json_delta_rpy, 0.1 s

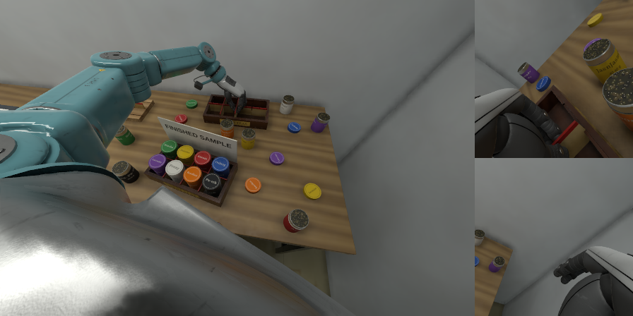R 452 -137 455, 0 0 -100, 100 0 0, 96, tips 15 -12 123, 21 106 124, 4 106 125. L 590 325 56, 4 -6 -100, -32 95 -7, 0, tips 15 -41 124, 21 -54 125, 4 -53 125. Base. Head 31 57. Camera 129 37 507, 47 29 -84, 52 -85 0

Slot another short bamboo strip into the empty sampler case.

{"left": {"position": {"x": 0.0, "y": 0.0, "z": -2.7}, "thumb": {"thumb_x": -0.7, "thumb_y": 3.9, "thumb_z": 1.4}, "index": {"index_x": 0.4, "index_y": -2.3, "index_z": 0.6}, "middle": {"middle_x": -0.6, "middle_y": -1.8, "middle_z": 0.1}}}
